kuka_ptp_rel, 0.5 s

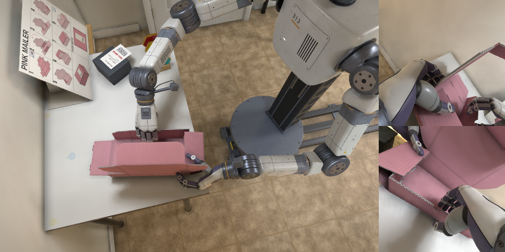R joints 67 24 -66 68 82 -59 -27, 666 -56 859, 2 3 -100, 47 88 4, 32, tips 15 23 125, 21 70 125, 4 69 126, -12 70 122, -27 74 109. L joints 12 23 -20 101 22 -25 97, 640 128 880, 52 -85 -12, -83 -53 15, 57, tips 15 -1 125, 21 -73 125, 4 -74 125, -13 -75 121, -28 -95 107. Torso joints 646. Camera 717 344 1761, -18 -36 -92, -87 49 -2

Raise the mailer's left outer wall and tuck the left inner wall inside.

R: PTP_REL {A1 1.35, A2 -2.15, A3 -1.14, A4 -2.96, A5 -0.57, A6 -2.37, A7 0.07}
R: GRIP(12.9)
R: SET_thumb({thumb_x 0.2, thumb_y 7.5, thumb_z 0.1})
R: SET_index({index_x 0.0, index_y -9.3, index_z 0.9})
R: SET_middle({middle_x 0.0, middle_y -9.4, middle_z 0.1})
R: SET_ring({ring_x 0.0, ring_y -8.0, ring_z 0.0})
R: SET_little({little_x -0.1, little_y -8.2, little_z 0.0})
L: GRIP(42.4)
